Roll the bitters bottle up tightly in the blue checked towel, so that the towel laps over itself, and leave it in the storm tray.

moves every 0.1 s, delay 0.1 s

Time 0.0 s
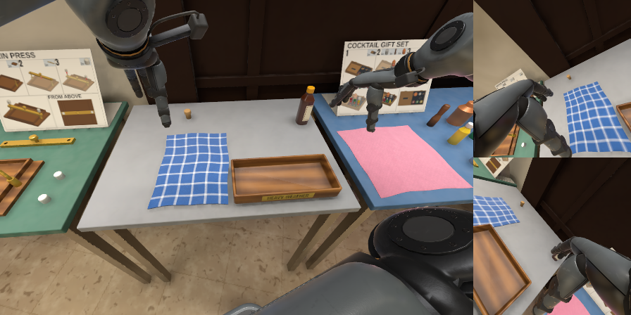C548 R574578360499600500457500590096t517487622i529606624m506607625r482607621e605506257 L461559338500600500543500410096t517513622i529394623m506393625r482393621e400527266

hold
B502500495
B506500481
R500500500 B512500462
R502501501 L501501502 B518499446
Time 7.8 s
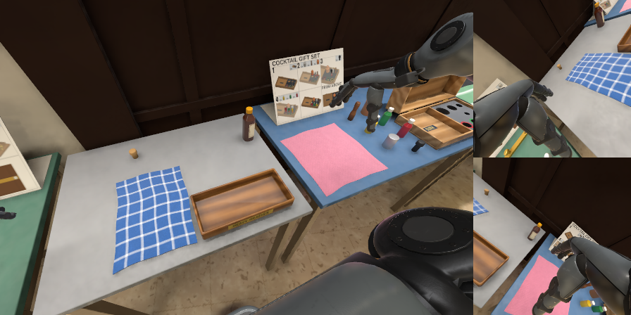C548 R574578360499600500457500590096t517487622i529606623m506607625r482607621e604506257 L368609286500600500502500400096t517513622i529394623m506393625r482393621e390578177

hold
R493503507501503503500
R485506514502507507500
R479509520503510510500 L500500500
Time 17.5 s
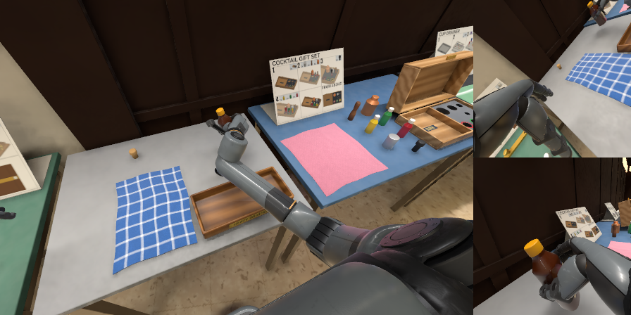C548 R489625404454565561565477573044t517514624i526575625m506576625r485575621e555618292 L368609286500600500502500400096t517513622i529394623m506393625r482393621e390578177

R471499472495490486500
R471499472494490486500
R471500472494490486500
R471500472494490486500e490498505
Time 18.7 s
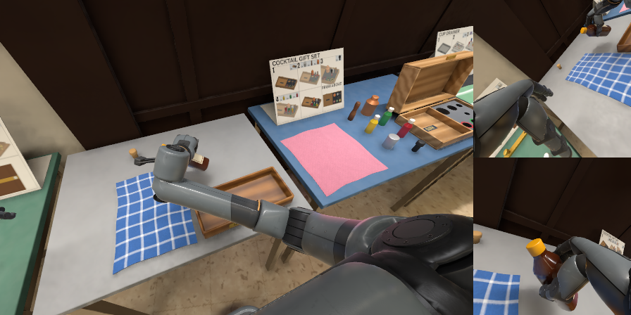C548 R453628366487595528508473596044t517514624i526575625m506576625r485575621e539614299 L368609286500600500502500400096t517513622i529394623m506393625r482393621e390578177

R471501472494490486500e479479520
R471500472494490486500e474482513
R471500471494490486500e469486503
R470501471494490486500t501528494i499487497r500498500e466488497
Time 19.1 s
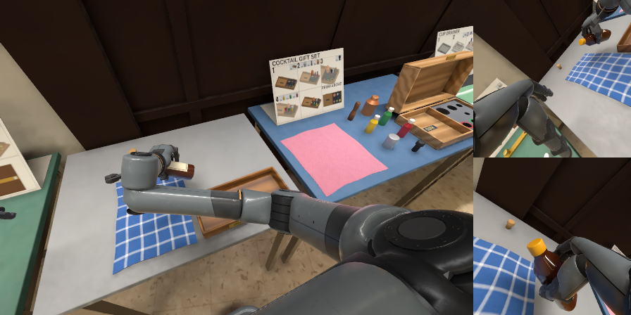C548 R440629353504598520488481597044t517514624i526575625m506576625r485575621e529606306 L368609286500600500502500400096t517513622i529394623m506393625r482393621e390578177

R470501471495490486500e465487495
R470504472495490486500e465486492
R472509473495491487500e468482494
R479519479496493491500e478483499
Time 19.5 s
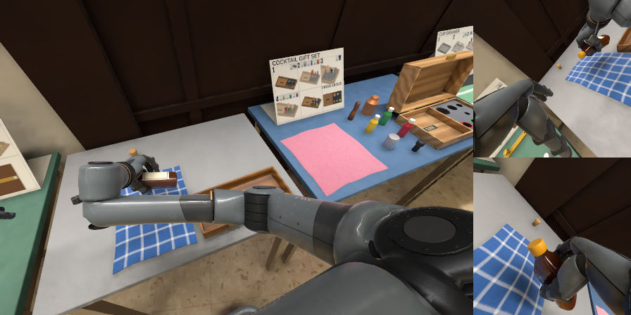C548 R428631340523596514471493595044t517514624i526575624m506576625r485575621e514600303 L368609286500600500502500400096t517513622i529394623m506393625r482393621e390578177

R488528488498496495500e488487502
R495530495499498498500e495492503
R499525499e498496503
R501514500499500500500e500498503
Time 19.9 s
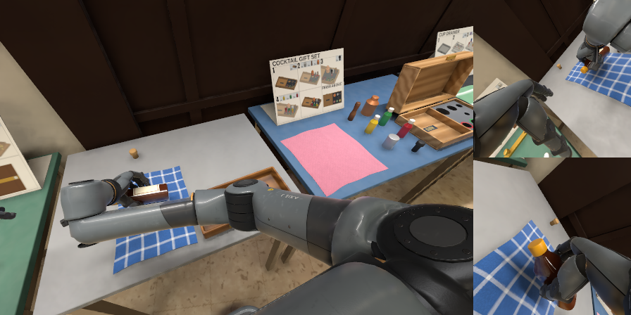C548 R422642334532594513464499593044t517514624i526575624m506576625r485575621e507595303 L368609286500600500502500400096t517513622i529394623m506393625r482393621e390578177

hold
hold
hold
hold
hold
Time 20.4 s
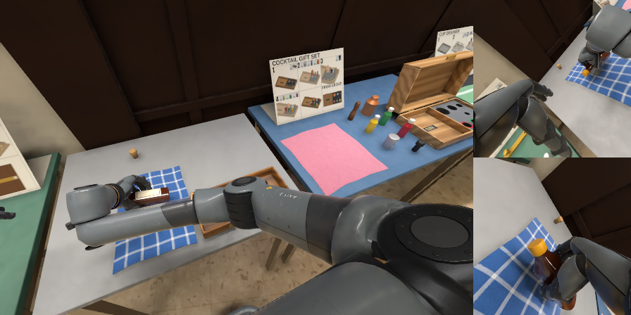C548 R422646334532594512464500593044t517515624i526575624m506576625r485575621e507594304 L368609286500600500502500400096t517513622i529394623m506393625r482393621e390578177

R501499500
hold
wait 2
R500510500e498498500
R499519500e496496500
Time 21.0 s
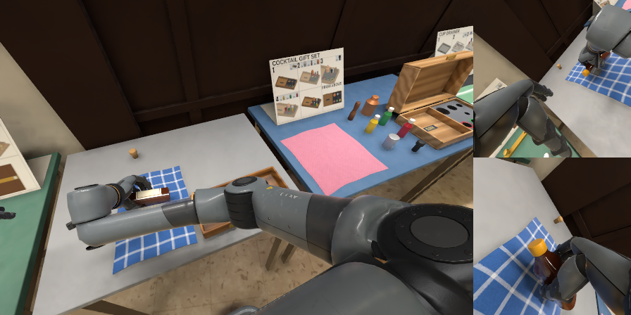C548 R422646334532594512464500593044t517515624i526575624m506576625r485575621e508594304 L368609286500600500502500400096t517513622i529394623m506393625r482393621e390578177

R499519501e496494501
R499514501e496493503
R500507500e497496502
R500502500500501501500e499499501
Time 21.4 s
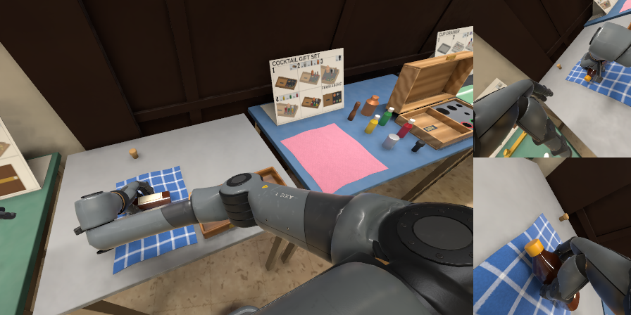C548 R422654334533594512464500593044t516514624i526575624m506576625r485575621e506592304 L368609286500600500502500400096t517513622i529394623m506393625r482393621e390578177

hold
hold
R501501500t502522496i500490498m500493498r500498500 L510504501t500498501i500502501m500503500r500503500
R501499500t500508499i500496499m500497499r500499500 L521509502501500500500t500492502i499508501m500508500r501508500
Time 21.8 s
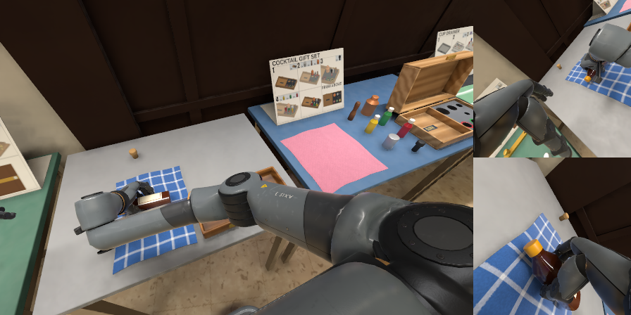C548 R422654334532594512464500593044t516514624i526575624m506576625r485575621e505592304 L369609286500600500502500400096t517513622i529394623m506393625r482393621e390578177

R501493500t500499500i500501500m500501500r500501500e501494506 L529512503t500489501i499511501m500512500r501512500
R500485500t500499500i500501500r500501500e501488511 L534513504501500500500t500489501i499511500m500512500r501512500
R501477500t500499500i500502500m500502500r500502500e502489512 L537515504502500500500t500488500i499511500m500512500r501512500
R502471498t500499500i500502500m500503500r500503500e506491512 L538516504t500488500i499511500m500512500r501512500
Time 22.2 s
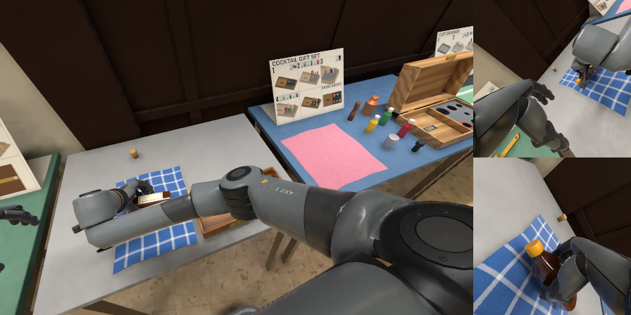C548 R422651334532594512464500593049t516512624i526577625m506577624r485576621e506590307 L382615287500600501502501400077t517500624i528407625m506407625r483407621e392580175

R508472495499497502500t500496500i500505500m500506500r499507500 L540517504502500500500t500495500i500503500m500501500r501506500
R516477490498494505500t500492500i501510500m500510500r499511500 L540517504t500482499i499510500m500505500r500504500
R527486485497492508500t500488500i501514500m500514500r499515500 L540517504502500500500t500497500i500503500
R535494480496490509500t500490500i501512500m500512500r499512500 L540518505t500489499i499507499m500506499
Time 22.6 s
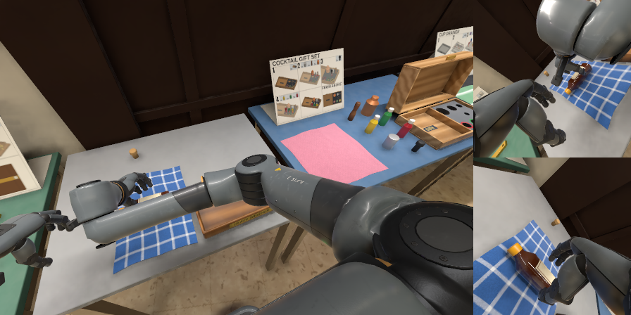C548 R427640331525596513459499591062t516506624i527585625m506586625r484586621e513588314 L399622290500600504502504400053t517486624i527418625m506414625r484416621e395584175

R539499476496488510500m500507500 L538520505502501500500t500505500i500498500m500501500
R540500475495488511500 L535523504
R540501474495488511500t501500500 L531526504
R539504474495488511500 L526528505501500500500
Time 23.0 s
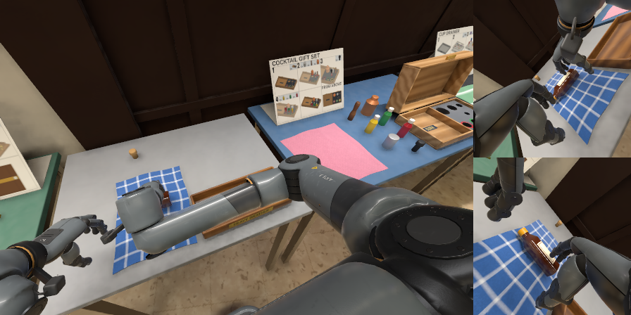C548 R442638321507599510444496583080t516498624i528594625m506595625r483595621e538594320 L414632292500600506502506400054t517488624i527418625m506417625r484417621e399592176

R533511474496491508500 L518529504
R524517474497494505500 L512528503t500501500
R514519478 L508524502
R507519483 L505519502
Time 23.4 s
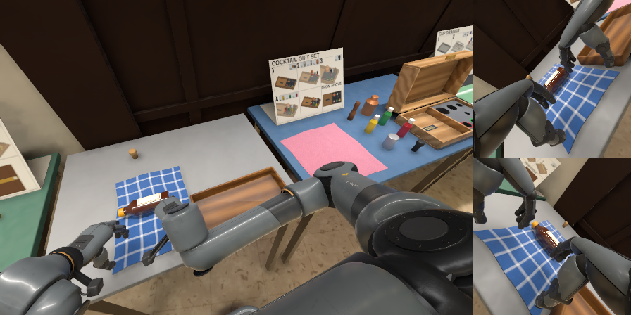C548 R454643311495600505435493575079t517499624i528594625m506595625r483595621e559597318 L421644294499600507502507400056t517489624i527417625m506417625r484417621e404600178

R502512491500500500500 L502511501
hold
hold
R501500500 L501500501
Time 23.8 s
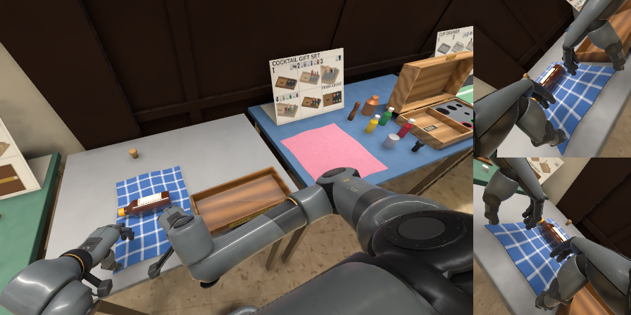C548 R456647308495600506435493575079t517499624i528594625m506595625r483595621e561600315 L423648294500600507501507400056t517489624i527417625m506417625r484417621e406602179

hold
R500501500t500503500i500497500m500497500r500498500 L500501500
R500507500t500508500i499492500m500492500r501492500 L500508499
R501515500t500506500i500498500m500497500r501494500 L501516499
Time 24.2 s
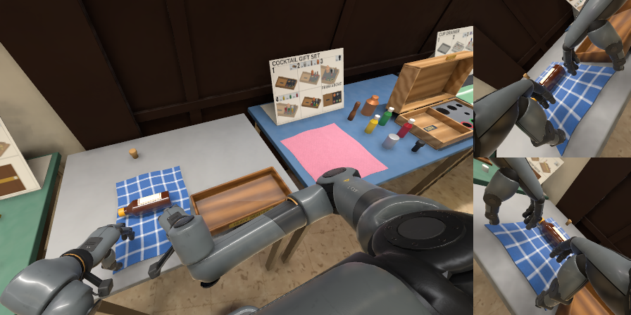C548 R456648308495600505435493575076t517500624i528593625m506594625r483594621e561600315 L423648294500600507501507400056t517489624i527417625m506417625r484417621e406603179

R501519499t500511500i500494500m500497500r501494500 L501521499
R501520500t500501500i500498500m500498500r500499500 L501522499
R501516500t500504500i500495500m500495500r500495500e500502498 L501518499
R501512500i500496500m500495500 L500513499
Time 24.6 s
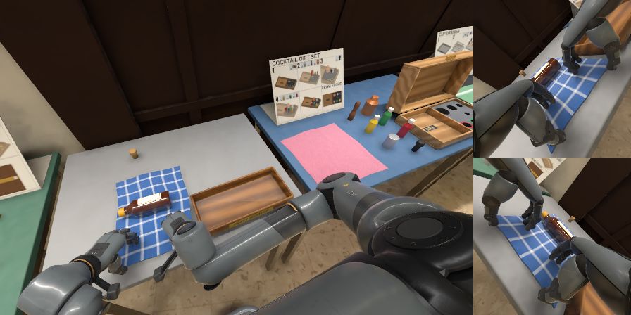C548 R456656308496600505435493575063t517508624i527587625m506589625r484587621e562602313 L423657294500600507501507400056t517489624i527417625m506417625r484417621e409605179

R501507500t500502500i500498500m500499500 L500507499
R501504500t501518498i499491499m500496499
Rt502531495i499484498m500491499r500496500 L500503500
Rt502529495i499485498m500491499r500494500
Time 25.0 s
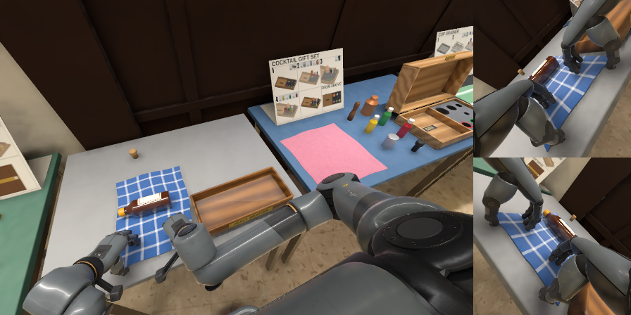C548 R456657308495600505435493575049t517515623i527579624m506584624r484583621e561602314 L423659294499600507501507400055t516489623i527417625m506417625r484417621e410605179

Rt500487501i501507501m500501501r500501500
Rt499476503i501514501m500505501r500503500
Rt499478503i501515501m500507501
Rt499485501m500503500
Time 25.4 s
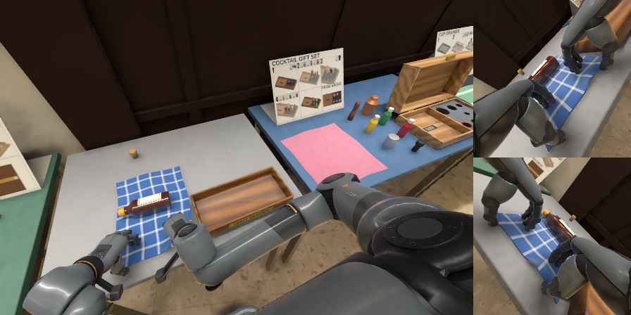C548 R456657308495600506435492575046t518519623i527582625m506582625r484583621e561602313 L423659294499600507501507400056t517489623i527417625m506417625r484417621e410605179

Rt499494501i500500501m500499500r500499500 Lt501500500m500501500
R501503500t499504500i500495500m500495500r500495500 Lt500495500i500505500m500505500r500505500
R501502500t499504500
R501501501t500504500i500496500m500495500r500495500 L499502500i500505500m500505500r500505500
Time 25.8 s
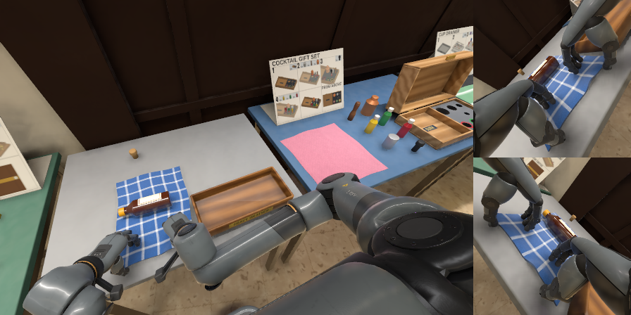C548 R456657308495600505435493575049t517516623i527583625m506581625r484580621e561602313 L423659294500600507501507400053t516489623i527420625m506419625r484419621e410605179

Ri500495500m500495500r500495500 L499502501t501495500i500505500m500505500r500505500
Rt500503500i500495500m500495500r500495500 L499502502i500505500m500505500r500505500
Rt500503500i500495500m500495500r500495500 Lt500495500i499506500m500505500r500505500
R500501502t500504500i500495500m500495500r501494500 Lt500495500i499506500m500505500r500505500
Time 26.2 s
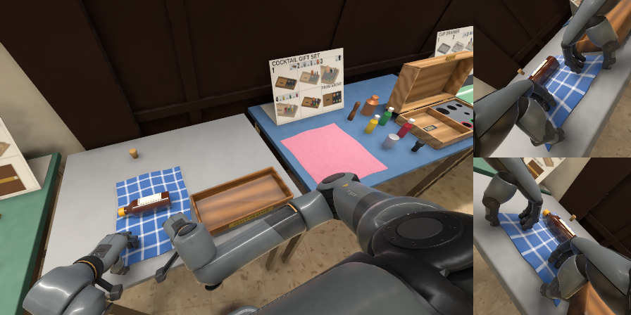C548 R456657308495600505435493575042t517518624i526577625m506575625r485574621e562602313 L423659294500600507501507400044t517486623i526426625m506425625r485425621e410605179

Rt500504500i500495500m500495500r501494500 L500502501t500495500i499506500m500505500r500505500
Rt500504500i499495500m500495500r501494500 Lt500495500i499506500m500505500r500505500
Rt500504500i499495500m500495500r501494500 L499502501t500495500i499506500m500505500r500505500
Rt500505500i499495500m500495500r501494500 Lt500495500i499506500m500505500r500505500
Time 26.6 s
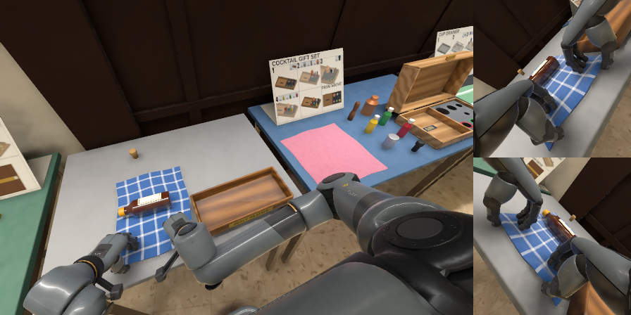C548 R456657308495600505435493575033t517521624i526571625m506570625r486567621e562602313 L423659294500600507501507400035t516483624i525433625m506431625r485431621e410606179

R499501501t500505500i499494500m500494500r501494500 L499502501t501494500i499507500m500505500r500505500
Rt500505500i499494500m500494500r501494500 Lt500494500i499507499m500506500r500505500
R500501501t500505500i499494500m500494500r501494500 Lt500494500i499508499m500506500r500505500
R500501501t500505500i499493500m500494500r501494499 Lt500494500i499507500m500506500r500505500
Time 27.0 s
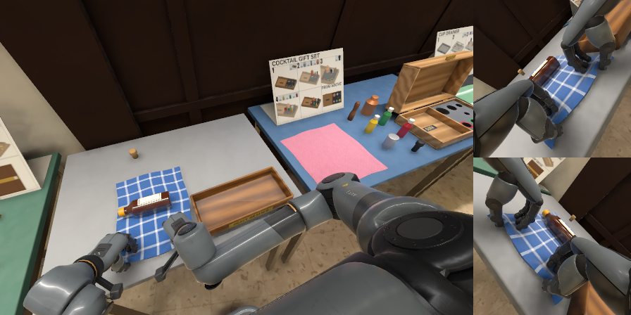C548 R456657308495600505435493575022t517526624i525565625m506563625r486559621e561602313 L423659295500600507501507400023t517478624i525440625m506437625r486438621e410606179

R500501501t500506499i499493499m500494499r501494499 Lt500494500i499506500m500506500r500506500
Rt500506500i499492499m500493499r501494500 L499502500t500494500i499507500m500506500r500506500
Rt500505500i499493499m500494499 Lt500494500i499508499m500507499r501506500
R500498503t500504500i499494500m500494500r500495500 L498499502499500500500t500494500i499508498m500507499r501506500
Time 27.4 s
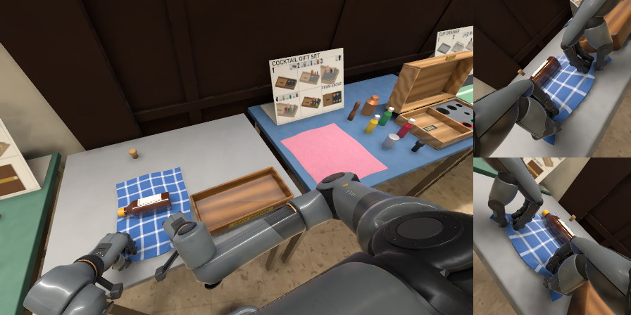C548 R456657308495600505435493575009t517532624i525558625m506557625r487552621e561602313 L423659295500600507501507400010t516471624i524446626m506443626r487445621e410606179

R499493506499500499500t500506500i499493500m500494500 L496494505498500500500t500493500m500507499r501506500
R497487511498500498500i499493499m500493499 L494487511497500500500t501492499m500507499r500505500
R495481515497500497500t500507500i499492498m500493499 L493481515497500500500t501491499
R496479517497501497500t500505498i500495498m500497498 L493479517496500500500t501494499m500501499
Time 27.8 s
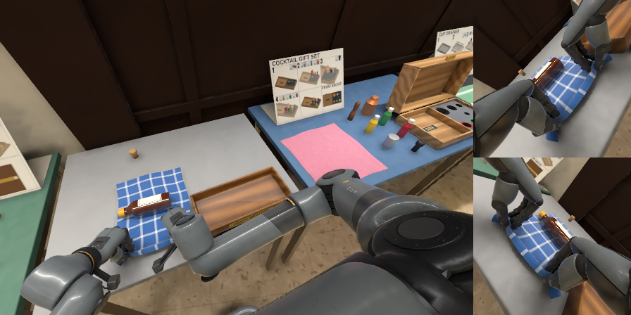C548 R455653312497600503434495575002t517534625i524553626m506553626r487548621e561600315 L422655298500600504501504400001t516468624i524450625m506451625r487451621e407606183

R496479516497501498500t502522492i499486495m500492496e496487512 L493479517496500500500t503478493i499512495m500505497
R497485511498500499500t504537483i498477490m500487493 L494484512t505464484i498521490m500510494
R499493505t506544476i498472486m500484492 L497493505t507457477i498526486m500513493
hold
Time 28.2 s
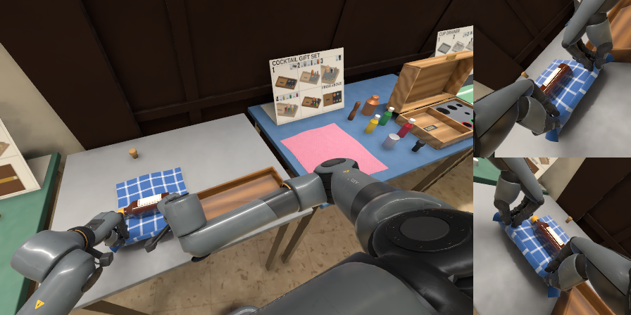C548 R453646316499600500435500576000t517536624i524551625m506552626r487548621e559596319 L419648304500600500501500400000t516466624i524450625m506451625r487452621e402605191

R502500500
Rm500485491 Lm500512493
hold
R501501503500500499500 L498500501499500500500
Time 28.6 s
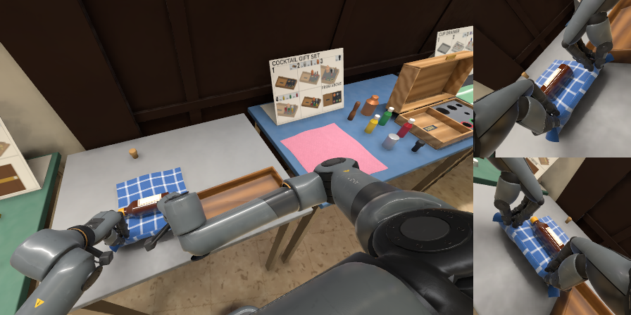C548 R453645317499600500435500576000t517536624i524551625m506551626r487548621e559595319 L419647304500600501502501400000t516465624i524450625m506452625r487452621e402605192

R499497510499500499500 L496497507498500500500
R496493517497500498500 L492493515496500499500
R494490525495500498500 L489489523495501499500
R492488531494500498500 L487487528494501499500
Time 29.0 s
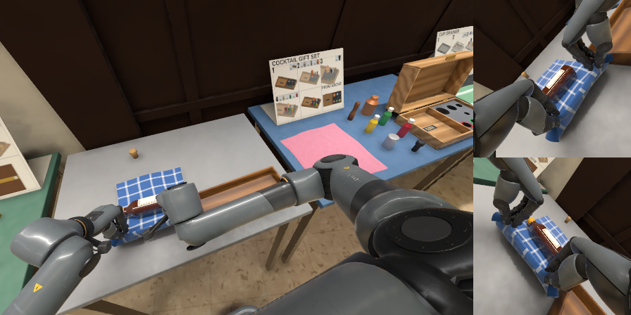C548 R452643321501600497435503576000t517536624i524551625m506551626r487548621e558594321 L417645309502600497501497400000t516465624i524449625m506452625r487452621e400605197

R491488535494500497500 L486487531493500498500
R491490535493500496500e487483511 L485489532492500497500
R491494536490500496500e484483511 L484494533490500497500
R490499538488501496500 L484499534488500497500
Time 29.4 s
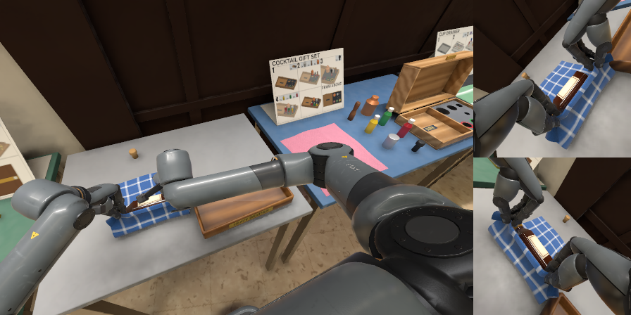C548 R447639335505599486435514575000t516536624i524551625m506551626r487548621e553588324 L412641321506599486501486401000t516465624i524449625m506452625r487452621e396603214

R490506538488501495500 L485505535487500496500
R491511537488500495500 L485509534487500496500
R492515533488500495500 L486515530488500497500
R494518528490500496500 L488517525490500497500
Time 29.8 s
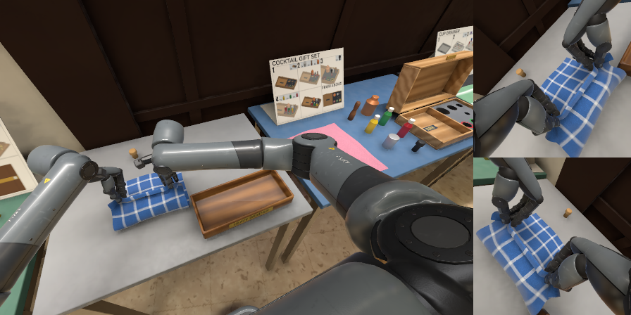C548 R442641348512594467437533570000t516537624i524551625m506551626r487548621e543584327 L407643335513594467499467406000t516465624i524449625m506452625r487452621e396598236

R496517522494500497500 L490517518493500498500
R498515515497500498500 L492514512497500500500
R501509508 L495509505499500501500
R503504504
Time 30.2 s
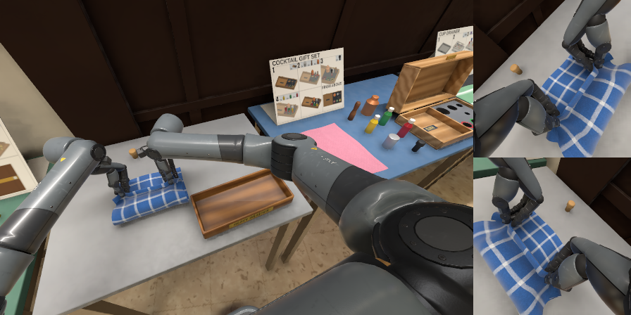C548 R439647356515590458438541567000t516536624i524551625m506551626r487548621e531582325 L404649343516590459498459409000t516465624i524449625m506452625r487452621e401594250

hold
hold
Rt507542478i498475487m500486492 Lt506460479i498525487m500511494r500499500
Rt504529486i499486493m500495495r499506501 Lt504477490i499509496m500497499r499490502
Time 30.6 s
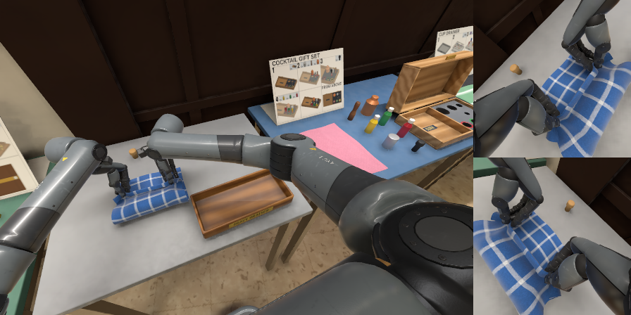C548 R439647356515590459438541567000t516536624i524551625m506551626r487548621e531583325 L404649343516590459498459409000t516465624i524449625m506452625r487452621e401594252

Rt501504497i501506500m500511500r499514501 Lt501509500i502481502m500479502r498472502
Rt500488500i501511499m500515500r498517500 Lt501531500i504462501m500461501r497462500
Rt500484500i502519500m500514499r499512499 Lt500538500i503468499m500467499r498473498
Rt501483501i502517499m500511499r499509499 Lt500526499i502478497m500482498
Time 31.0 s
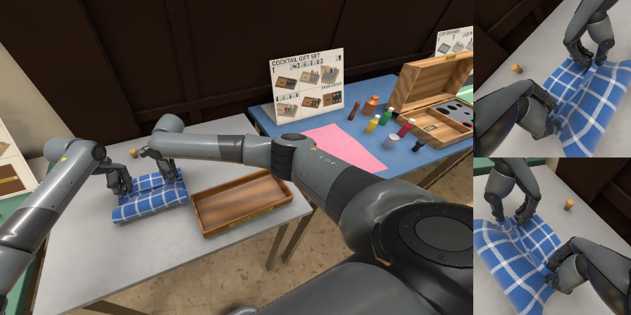C548 R439648357515590459438541567012t517533623i525560625m506563625r486562621e531583325 L404649343515590459498459409041t517481624i526423627m506423627r485420623e401594251

Rt500493500i501508499m500505499r499506500 Lt500509499i501492498m500492498r499493499
Rt500499500i500500499m500502500
R500498500i500498500 L500498500i500499500
R499493502 L499492503m500499500
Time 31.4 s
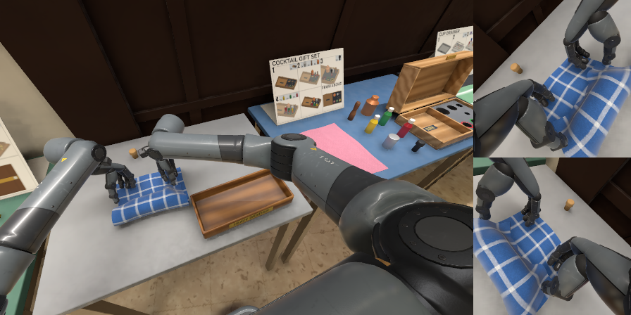C548 R440648357516590459438541567032t517522624i526571624m506570624r485570621e531583325 L403650342515590459498459409071t517497623i528410625m506410624r484410622e401594251

R499486505 L498484506
R501481507 L501479506502498501500
R505478507501501501500 L505478503504496502500
R515480506504501501500 L512484498506494504500
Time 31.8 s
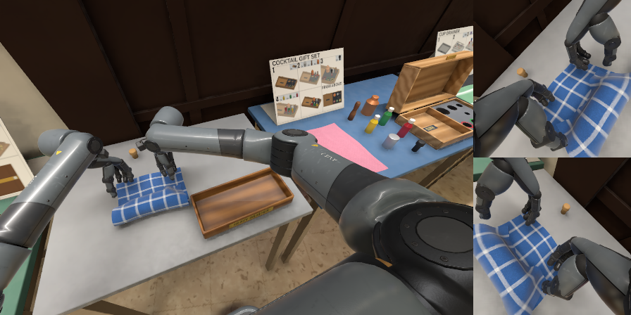C548 R440642359515590459438541567031t517523624i526570624m506570624r485570621e531581326 L404643345515591461500461408071t517497623i528410625m506410624r484410621e401592252

R526482505506502501500e534494508 L518491493509492506500
R536483504507502502500 L523494490511491507500
R541483504508502502500 L526494489512490507500
R544484504509502502500 L526495489512489507500
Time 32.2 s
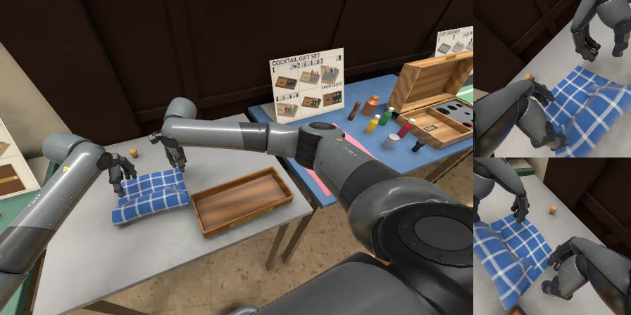C548 R452634362512594468439532572031t517523624i526570624m506570624r485570621e545578329 L411638343510597476515475404071t517497623i528410625m506410624r484410621e399597244

R544483504509502503500 L525495489512489506500
R541485503508502502500 L523496489511490506500
R538486503508503502500 L520499489510492505500
R531488503506502501500 L515506488507495504500
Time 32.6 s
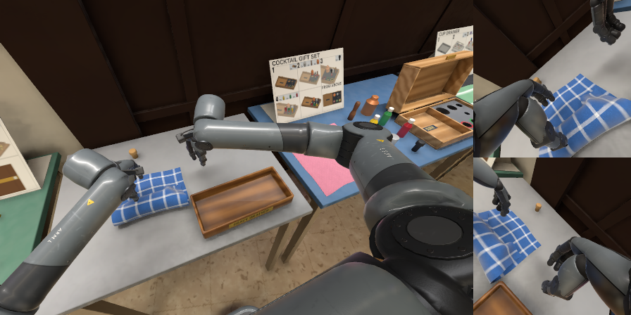C548 R470627364507598481441519578031t517523624i526570624m506570624r485570621e566576328 L421636339503600495531494405071t517497623i528410625m506410624r484410621e401604234

R524491502505501501500 L510510488504497502500
R512496501 L505508492
R503499501
hold
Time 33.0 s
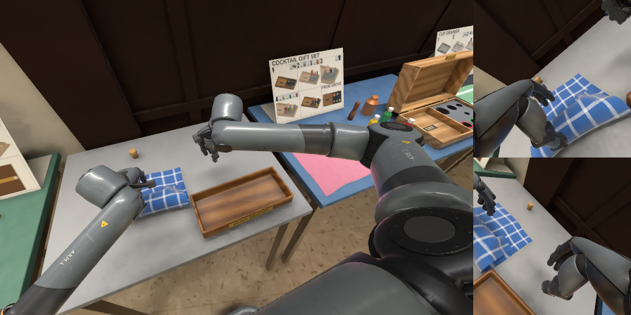C548 R478624365505599487442513580031t517523624i526570624m506570624r485570621e577574325 L425639335500600501535501406071t517497623i528410625m506410624r484410621e403608229

R500500500 L500500501
L501502501t500503500i500497500m500497500r500497500
L502510500t500508500i501492500m500492500r499491500
L502519499t500512500i501488500m500488501r499489499
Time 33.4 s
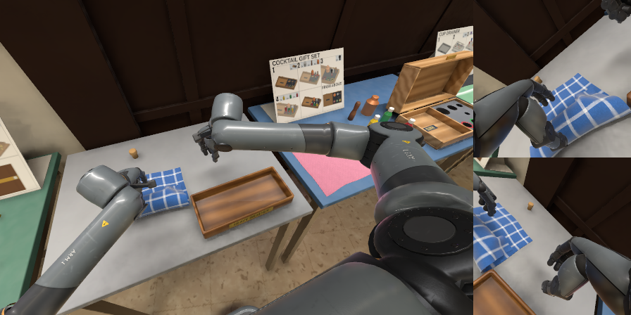C548 R478624365505599487442513580031t517523624i526570624m506570624r485570621e578574324 L425640335500600500535500406074t517498623i528408625m506408624r483408622e404608228

L502525499r499491499e503503496
L502528500m500495500
L502526500r500498500
L502520500
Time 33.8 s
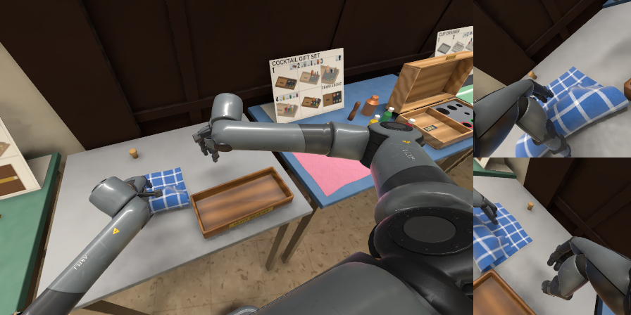C548 R478624365505599487442513580031t517523624i526570624m506570624r485570621e578574324 L426651335500600500535500406096t517509623i529397625m506397625r482398621e405610227

L501510500
R500500500
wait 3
Lt500498501r500501500
Lt500491501i499506500m500506500r501507500
